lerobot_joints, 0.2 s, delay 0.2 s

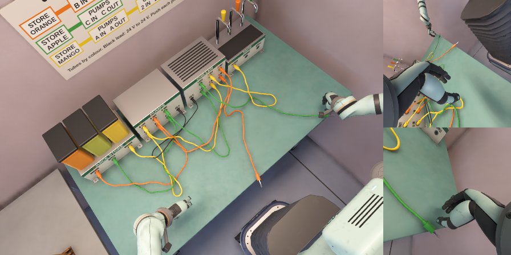R joints 58 108 -76 132 64 -77 125, 382 -460 56, -6 -8 -100, 74 -67 1, 20, tips 13 23 104, 18 56 106, 4 56 105. L joints 67 93 -59 108 150 -71 -52, 447 295 149, 12 -2 -99, 1 100 -1, 39, tips 13 -14 105, 17 -65 105, 3 -65 105. Torso joints 210. Base. Camera 295 244 1104, 36 -18 -92, -64 -76 -10
{"right_j1.pos": 58.0, "right_j2.pos": 108.3, "right_j3.pos": -76.4, "right_j4.pos": 132.1, "right_j5.pos": 64.1, "right_j6.pos": -77.3, "right_j7.pos": 124.6, "right_grip.pos": 25, "right_thumb_x.pos": 13.2, "right_thumb_y.pos": 23.1, "right_thumb_z.pos": 104.3, "right_index_x.pos": 18.0, "right_index_y.pos": 55.8, "right_index_z.pos": 105.9, "right_middle_x.pos": 3.9, "right_middle_y.pos": 55.6, "right_middle_z.pos": 105.1, "left_j1.pos": 66.9, "left_j2.pos": 93.2, "left_j3.pos": -58.7, "left_j4.pos": 107.6, "left_j5.pos": 150.0, "left_j6.pos": -71.2, "left_j7.pos": -52.3, "left_grip.pos": 48, "left_thumb_x.pos": 13.2, "left_thumb_y.pos": -13.9, "left_thumb_z.pos": 104.5, "left_index_x.pos": 17.4, "left_index_y.pos": -65.0, "left_index_z.pos": 105.3, "left_middle_x.pos": 3.0, "left_middle_y.pos": -65.1, "left_middle_z.pos": 105.4, "t1.pos": 209.7, "forward.pos": 0.0, "left.pos": 0.0, "turn_left.pos": 0.0}

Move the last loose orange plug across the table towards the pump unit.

{"right_j1.pos": 58.1, "right_j2.pos": 108.0, "right_j3.pos": -76.4, "right_j4.pos": 131.9, "right_j5.pos": 64.3, "right_j6.pos": -77.4, "right_j7.pos": 124.5, "right_grip.pos": 25, "right_thumb_x.pos": 13.3, "right_thumb_y.pos": 23.1, "right_thumb_z.pos": 104.4, "right_index_x.pos": 18.1, "right_index_y.pos": 56.3, "right_index_z.pos": 105.2, "right_middle_x.pos": 3.8, "right_middle_y.pos": 55.5, "right_middle_z.pos": 105.1, "left_j1.pos": 67.0, "left_j2.pos": 93.0, "left_j3.pos": -58.8, "left_j4.pos": 107.3, "left_j5.pos": 150.0, "left_j6.pos": -71.4, "left_j7.pos": -52.2, "left_grip.pos": 48, "left_thumb_x.pos": 13.5, "left_thumb_y.pos": -13.6, "left_thumb_z.pos": 104.5, "left_index_x.pos": 17.4, "left_index_y.pos": -65.4, "left_index_z.pos": 105.8, "left_middle_x.pos": 3.1, "left_middle_y.pos": -65.2, "left_middle_z.pos": 105.4, "t1.pos": 209.6, "forward.pos": -27.2, "left.pos": 12.3, "turn_left.pos": 0.1}
